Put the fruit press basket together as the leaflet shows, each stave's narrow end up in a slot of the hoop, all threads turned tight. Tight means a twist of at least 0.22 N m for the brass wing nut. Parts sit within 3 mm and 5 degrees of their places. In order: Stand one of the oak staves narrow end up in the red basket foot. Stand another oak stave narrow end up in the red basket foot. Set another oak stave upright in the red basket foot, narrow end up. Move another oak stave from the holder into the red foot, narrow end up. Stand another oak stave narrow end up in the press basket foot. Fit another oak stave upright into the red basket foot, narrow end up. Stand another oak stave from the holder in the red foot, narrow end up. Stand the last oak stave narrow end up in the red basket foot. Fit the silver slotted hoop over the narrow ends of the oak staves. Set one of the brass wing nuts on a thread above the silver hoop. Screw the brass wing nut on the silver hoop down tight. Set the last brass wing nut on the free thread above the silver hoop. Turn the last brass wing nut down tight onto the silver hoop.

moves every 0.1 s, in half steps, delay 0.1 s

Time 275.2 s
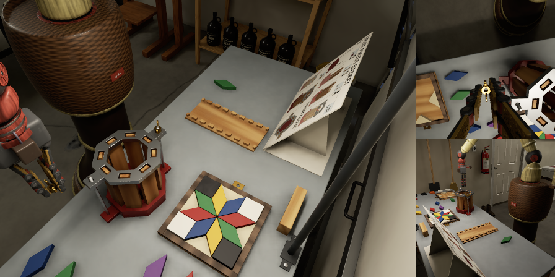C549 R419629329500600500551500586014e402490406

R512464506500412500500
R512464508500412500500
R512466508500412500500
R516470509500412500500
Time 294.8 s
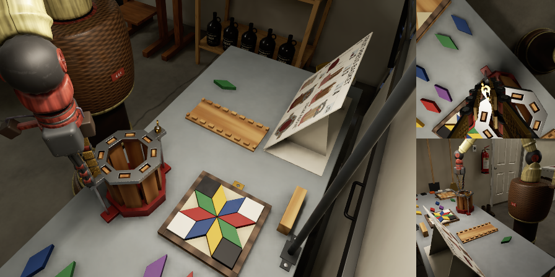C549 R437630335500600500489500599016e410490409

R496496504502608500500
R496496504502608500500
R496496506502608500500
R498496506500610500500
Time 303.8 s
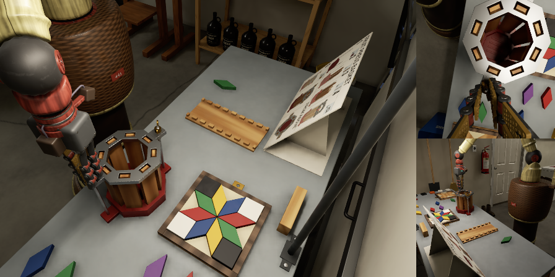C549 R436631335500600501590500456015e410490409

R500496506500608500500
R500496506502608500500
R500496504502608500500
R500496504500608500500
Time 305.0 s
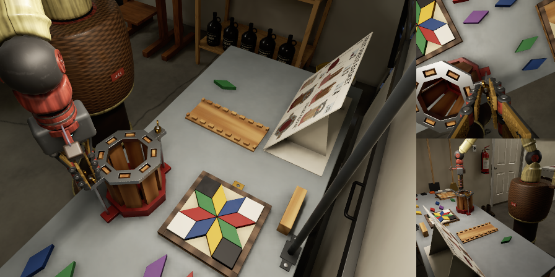C549 R437631335501600500413500450015e410490409

hold
hold
R498496502500500500500
hold
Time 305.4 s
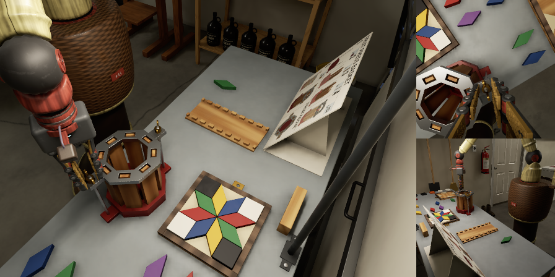C549 R437631336500600500412500452033e410490409

hold
hold
hold
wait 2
R500496504500472500500
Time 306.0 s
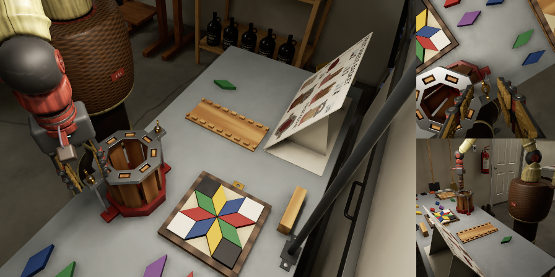C549 R437631335500600500412500453048e410490409

R500496504500442500500
R500496502500418500500
R500496502500404500500
R500496502500396500500
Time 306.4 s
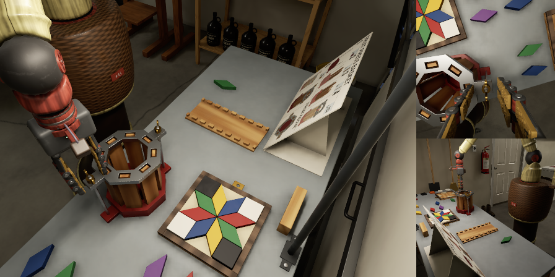C549 R437631335500600501441501420048e410490409

R498496504498394500500
R498496504498394500500
R498496504500394500500
R500496502500394500500
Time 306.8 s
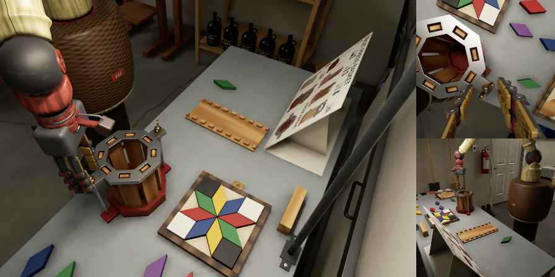C549 R436631336500600500512500401048e410490409

R500496502500394498500
R500496504500396498500
R498496504500396500500
R498496504498394500500
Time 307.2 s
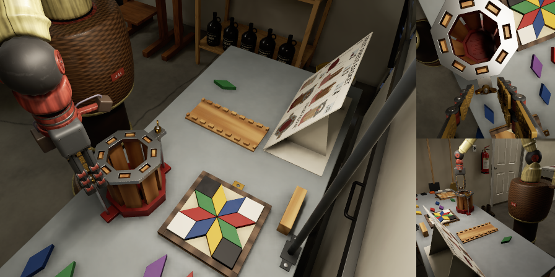C549 R437631335501600501571500429048e410490409

R500496502498394500500
R500496502500394500500
R500496502500396500460
R498498502500410500460
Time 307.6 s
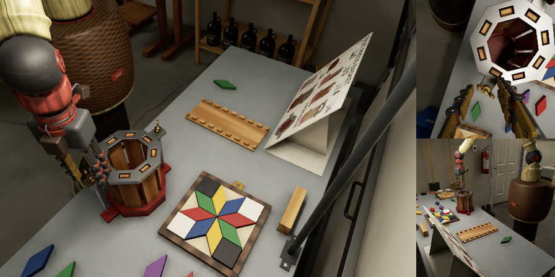C549 R437631335500600501600500507048e410491409

R498498504498428500460
R498496504498458500500
R500494504500484500500
R500496502500498500460
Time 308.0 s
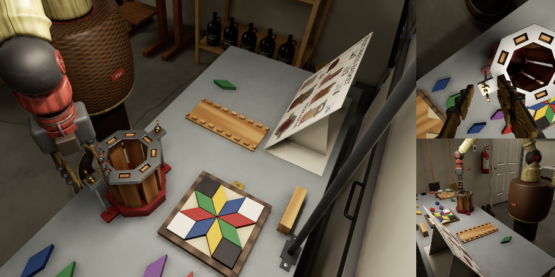C549 R436631336500600500588500548045e410490409

R500496502500504500462
R500498504500528500500
R500496504500556500500
R500496504500582500500
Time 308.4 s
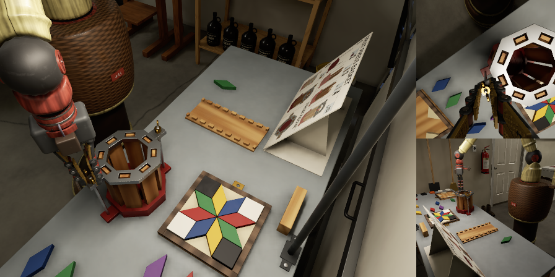C549 R436631335500600501593500537015e410490409

R500496504500596500500
R500496504500592500500
R498496504500580500500
R498496504500562500500
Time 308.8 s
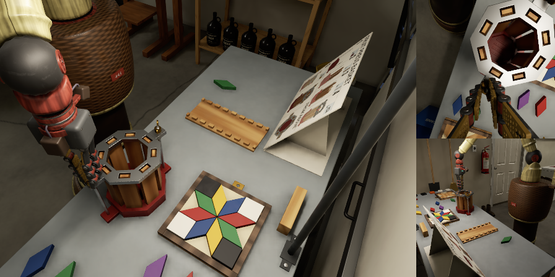C549 R437631335500600501597500475015e411490409

R498496504500548500500
R498496504500530500500
hold
R498496504500504498500
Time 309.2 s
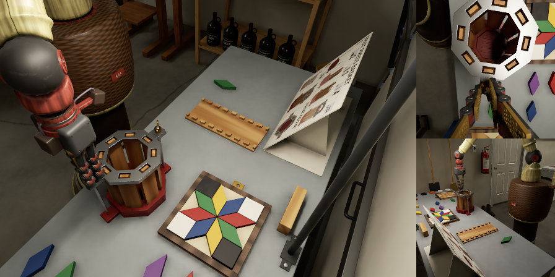C549 R437631336499600501586501449015e411490409

hold
hold
R498496504500502500515
hold
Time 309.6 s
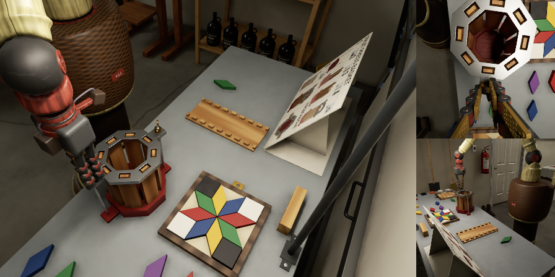C549 R437631336500600501586501449015e411490409

hold
hold
hold
hold
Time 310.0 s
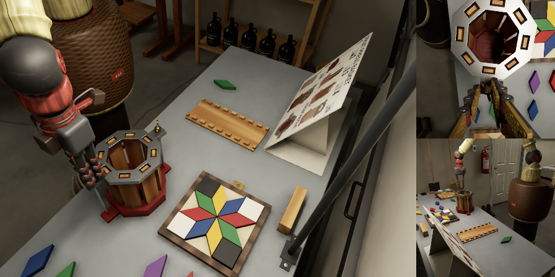C549 R436631336500600501586501448029e410490409

R500496502
R500490502
R498480502
R498462504
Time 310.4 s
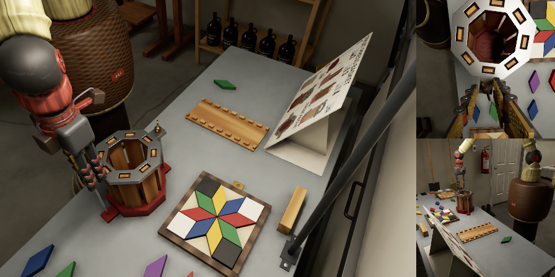C549 R436629335500600501585501448030e410490410

R498448506500500500530
R495440516
R491440530
R484440545
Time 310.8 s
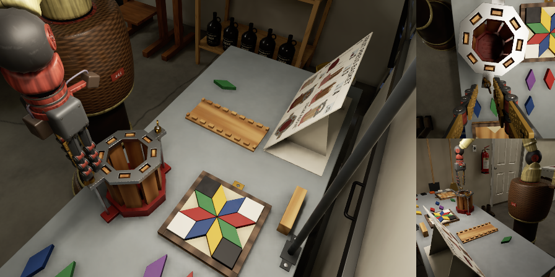C549 R435619338500600501585500448037e408483416

R480440557
R478446559500500500500
R480454553
R487470540
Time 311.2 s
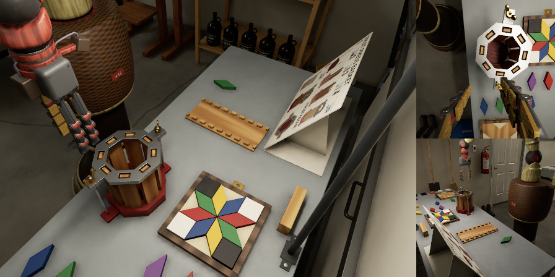C549 R431608349500600500586500448060e404474428

R491480524
R496490510
hold
hold
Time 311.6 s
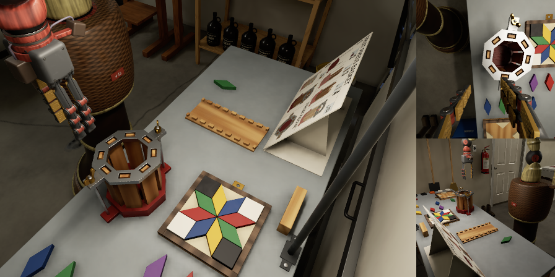C549 R430606352500600501586500448060e403472430

hold
hold
hold
hold
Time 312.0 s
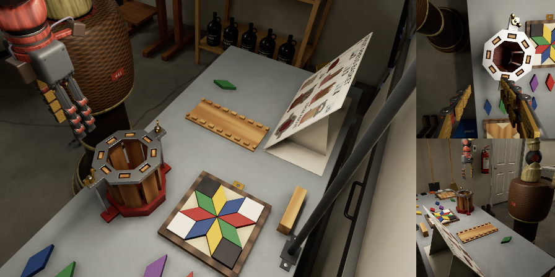C549 R430606352500600501585500448060e403472430

hold
hold
R500496504
hold
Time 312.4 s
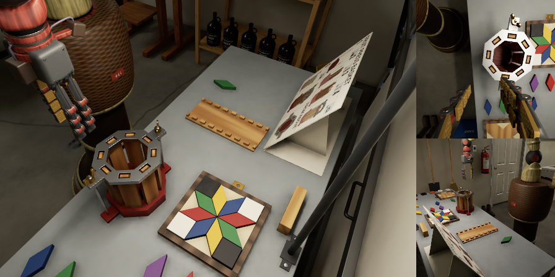C549 R430606352500600501585500448060e403472430

done
